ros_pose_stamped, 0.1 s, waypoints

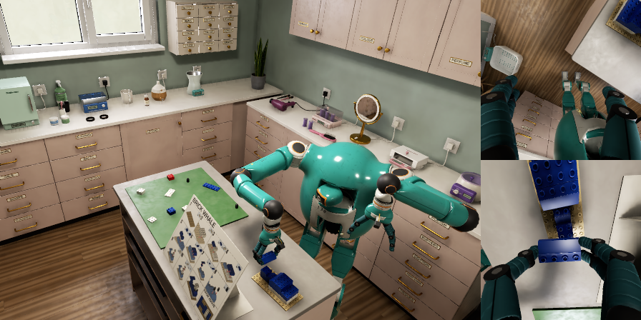R 518 -154 102, -1 0 -100, 86 -51 0, 58, tips 0 -40 145, 12 34 146, -12 35 146. L 399 183 266, 0 0 -100, 0 -100 0, 126, tips 0 75 145, 12 -74 147, -12 -74 147. Base. Camera 1460 160 1105, -78 -38 -50, -46 89 5
right_pose: {position: {x: 0.5176, y: -0.1539, z: 0.1020}, orientation: {x: -0.868, y: -0.497, z: 0.003, w: 0.001}}
right_gripper: {position: 0.0575}
right_thumb: {thumb_x: 0.0000, thumb_y: -0.0400, thumb_z: 0.1451}
right_index: {index_x: 0.0115, index_y: 0.0345, index_z: 0.1464}
right_middle: {middle_x: -0.0115, middle_y: 0.0347, middle_z: 0.1464}
left_pose: {position: {x: 0.3993, y: 0.1833, z: 0.2657}, orientation: {x: 1.000, y: 0.000, z: 0.000, w: 0.002}}
left_gripper: {position: 0.1261}
left_thumb: {thumb_x: 0.0000, thumb_y: 0.0751, thumb_z: 0.1454}
left_index: {index_x: 0.0115, index_y: -0.0740, index_z: 0.1466}
left_middle: {middle_x: -0.0115, middle_y: -0.0740, middle_z: 0.1466}
base: {forward: 0.0000, left: 0.0000, turn_left: 0.000}

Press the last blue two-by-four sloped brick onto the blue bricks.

right_pose: {position: {x: 0.5626, y: -0.0725, z: 0.1030}, orientation: {x: -0.843, y: -0.538, z: -0.001, w: 0.000}}
right_gripper: {position: 0.0428}
right_thumb: {thumb_x: 0.0000, thumb_y: -0.0151, thumb_z: 0.1392}
right_index: {index_x: 0.0115, index_y: 0.0137, index_z: 0.1415}
right_middle: {middle_x: -0.0115, middle_y: 0.0139, middle_z: 0.1415}
left_pose: {position: {x: 0.3995, y: 0.1833, z: 0.2662}, orientation: {x: 1.000, y: 0.000, z: 0.000, w: 0.002}}
base: {forward: 0.0002, left: 0.0002, turn_left: 0.000}
